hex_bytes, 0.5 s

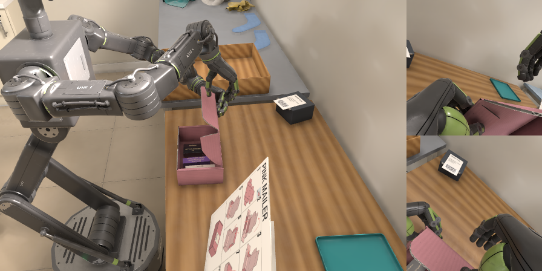R 31 580 942, -24 97 -4, 96 24 16, 42, tips 15 18 125, 21 76 126, 4 75 125, -13 76 122, -27 78 109. L 30 691 1003, 5 34 -94, -100 2 -4, 2, tips 14 -32 124, 22 -48 125, 5 -50 125, -12 -52 119, -26 -52 109. Base. Camera 1639, -2 62 78, 100 3 0

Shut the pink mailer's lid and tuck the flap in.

8247CB9A8A7E7EA7EA8E2800800800800800800800800800800800800800800800800800800800800800FFF8008008008008008008008008007F77F48097FC8117F6800800800
